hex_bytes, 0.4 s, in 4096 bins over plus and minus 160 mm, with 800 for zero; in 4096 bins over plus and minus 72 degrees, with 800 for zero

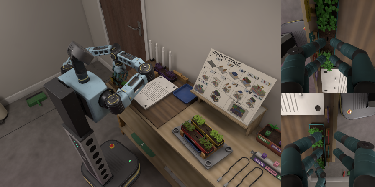R -248 1063 1263, 0 100 0, -79 0 -61, 20, tips 19 -18 131, 19 18 131, -19 18 131, -19 -18 131. L -286 1112 1400, -4 100 -3, 79 5 60, 5, tips 19 11 131, 19 -11 131, -19 -11 131, -19 11 131. Base. Camera 1254, -7 70 71, 100 10 0

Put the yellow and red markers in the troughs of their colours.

800800800800800800D188008008008008008008008008008008008007627FDA37800800800F35800800800800800800800800800800800800800800800
